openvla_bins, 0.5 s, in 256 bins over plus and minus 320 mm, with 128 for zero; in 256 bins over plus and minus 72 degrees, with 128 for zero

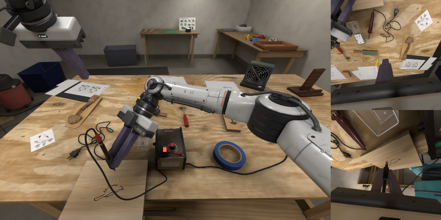R -159 154 405, -51 86 -4, 75 42 -51, 18. L -264 -116 432, -1 43 90, -100 1 -1, 0. Base. Head 0 39. Camera 469, 0 -78 -63

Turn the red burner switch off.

128 128 128 128 128 128 0 128 128 128 128 128 128 0 128 128 128 128 128
